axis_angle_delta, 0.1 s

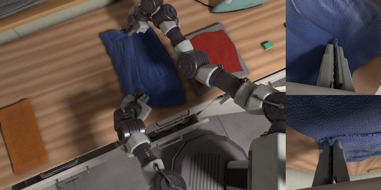R 625 -574 7, 45 22 -87, -44 90 1, 4. L 500 -287 10, -30 -64 -71, -90 43 0, 4. Camera 479 5 1097, 3 -26 -96, -99 -13 0

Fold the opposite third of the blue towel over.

right position: 0.3 0.1 1.1; rotation: 0.93 0.29 -0.23 0.1; gripper: 0.0
left position: 0.0 0.1 0.8; rotation: 0.27 0.96 -0.11 0.4; gripper: 0.0
